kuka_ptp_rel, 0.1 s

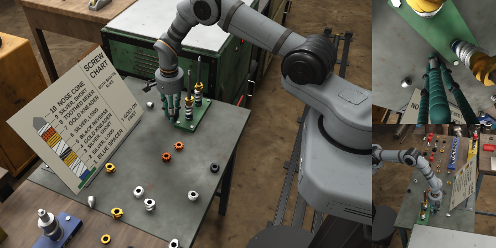R joints 35 -18 68 80 -9 38 72, 602 -212 16, -1 0 -100, -99 15 1, 30. Torso joints 818. Base. Camera 265 612 841, 23 -67 -70, -95 -32 -1

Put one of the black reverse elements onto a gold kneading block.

PTP_REL {A1 0.03, A2 -0.04, A3 -1.94, A4 0.96, A5 -0.32, A6 1.15, A7 -0.30}
GRIP(25.7)
